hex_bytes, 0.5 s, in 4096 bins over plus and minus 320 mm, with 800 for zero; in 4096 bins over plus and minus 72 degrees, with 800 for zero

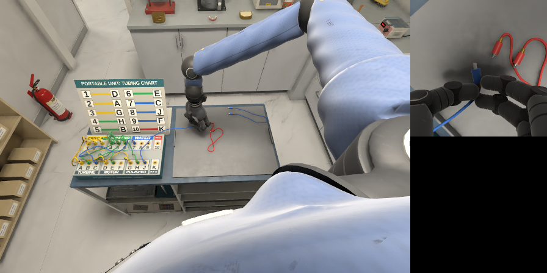R -44 851 588, 1 100 0, 80 -1 -60, 0, tips 0 -11 158, 15 12 160, -15 5 160. Base. Head -25 58. Camera 905, 0 85 52, 100 0 0

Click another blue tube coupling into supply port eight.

7627E86AE8277BF853FFF80080D7FA8007F17FB8007F27FA800800800800800
